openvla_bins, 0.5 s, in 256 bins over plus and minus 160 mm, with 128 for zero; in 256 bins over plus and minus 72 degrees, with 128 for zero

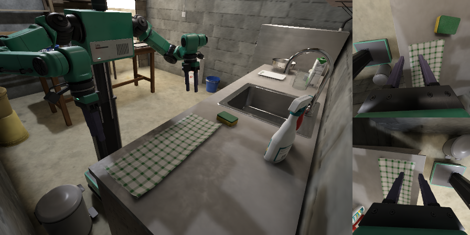R -251 55 562, 9 90 43, -76 -21 61, 40. L 81 -146 914, 9 90 43, 77 21 -61, 40. Camera 1411, 5 -85 -53

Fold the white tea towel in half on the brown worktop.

128 127 128 129 127 129 127 128 127 128 128 127 129 127
